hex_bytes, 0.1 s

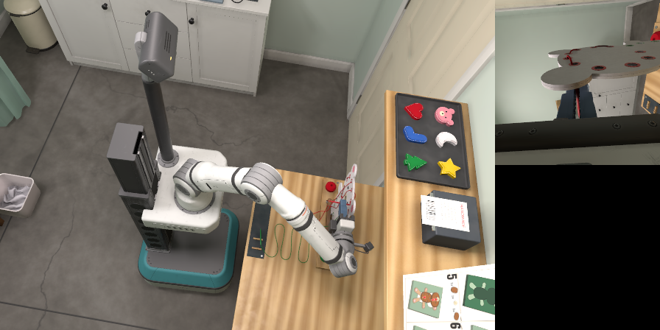R 412 1274 523, 15 18 97, -3 98 -17, 5. Base. Camera 1615, 6 89 46, 100 -7 0

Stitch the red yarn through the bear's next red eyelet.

83D8027FD800800800F10800800800
